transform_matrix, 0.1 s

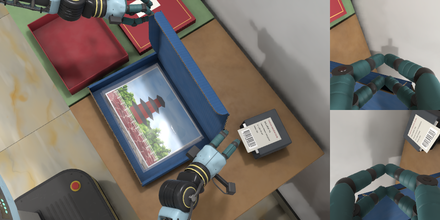R 629 -159 270, 87 24 -42, -41 -11 -91, 0, tips 18 -6 130, 19 7 130, -19 8 130, -19 -4 130. L 651 271 270, 85 -32 -42, 39 -15 91, 0, tips 18 5 130, 19 -8 130, -19 -7 130, -19 6 130. Base. Camera 364 -253 1221, 17 25 -95, 84 -54 1
right matrix: 0.263 -0.409 0.874 0.629 -0.965 -0.109 0.239 -0.159 -0.003 -0.906 -0.423 0.270; gripper: 0.000; thumb: 0.018 -0.006 0.130; index: 0.019 0.007 0.130; middle: -0.019 0.008 0.130; ring: -0.019 -0.004 0.130
left matrix: 0.359 0.393 0.846 0.651 0.933 -0.153 -0.325 0.271 0.002 0.907 -0.422 0.270; gripper: 0.000; thumb: 0.018 0.005 0.130; index: 0.019 -0.008 0.130; middle: -0.019 -0.007 0.130; ring: -0.019 0.006 0.130
base: 0.000 0.000 0.000

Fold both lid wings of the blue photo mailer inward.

right matrix: 0.296 -0.406 0.865 0.631 -0.955 -0.123 0.269 -0.145 -0.003 -0.906 -0.424 0.270; thumb: 0.018 -0.004 0.130; index: 0.019 0.004 0.129; middle: -0.019 0.005 0.129; ring: -0.019 -0.001 0.129
left matrix: 0.391 0.389 0.834 0.652 0.920 -0.166 -0.354 0.261 0.001 0.906 -0.423 0.271; thumb: 0.018 0.003 0.129; index: 0.019 -0.004 0.129; middle: -0.019 -0.004 0.129; ring: -0.019 0.003 0.128
